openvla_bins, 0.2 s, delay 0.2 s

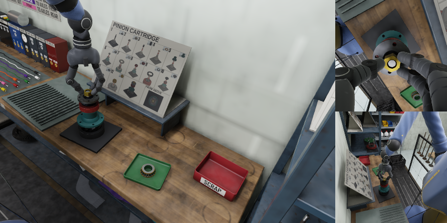R -316 -88 933, -11 80 59, 91 -16 39, 22, tips 0 -23 176, 15 21 178, -15 22 178. Base. Camera 744, 11 -80 -59

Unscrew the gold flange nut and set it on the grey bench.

128 128 128 121 177 164 55 128 125 128 128 132 128 128 131 128 128 128 128
